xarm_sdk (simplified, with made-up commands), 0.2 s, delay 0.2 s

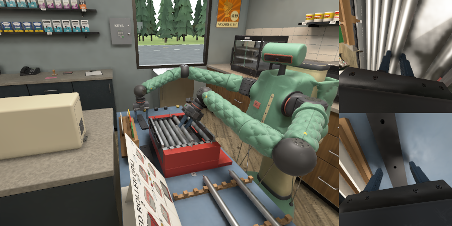R 890 -351 33, 0 1 -100, -100 -7 0, 70. L 717 53 141, 57 0 -82, -82 1 -57, 24. Base. Camera 1038 898 613, -26 -88 -40, -96 28 0
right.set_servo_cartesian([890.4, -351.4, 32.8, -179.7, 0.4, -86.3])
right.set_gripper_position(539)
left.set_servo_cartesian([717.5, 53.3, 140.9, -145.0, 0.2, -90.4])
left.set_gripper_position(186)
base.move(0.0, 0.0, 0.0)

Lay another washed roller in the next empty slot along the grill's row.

right.set_servo_cartesian([890.5, -351.4, 32.5, -179.7, 0.5, -86.3])
left.set_servo_cartesian([718.5, 54.0, 127.3, -144.9, -0.2, -90.4])
left.set_gripper_position(1)
